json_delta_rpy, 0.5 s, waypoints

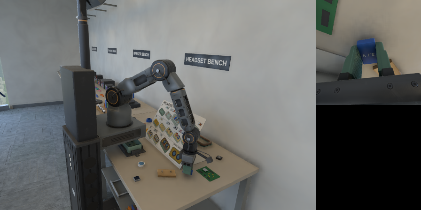R 228 -404 35, 0 -1 -100, -88 -48 0, 27. Base. Camera -415 -915 610, 61 74 -29, 78 -63 5

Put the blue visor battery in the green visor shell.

{"arm": {"position": {"x": -0.3, "y": 0.6, "z": 12.1}, "rotation": {"roll": 0.1, "pitch": 0.0, "yaw": -0.9}, "grip": 0.26}, "base": {"forward": 0.1, "left": 0.0, "turn_left": 0.0}}
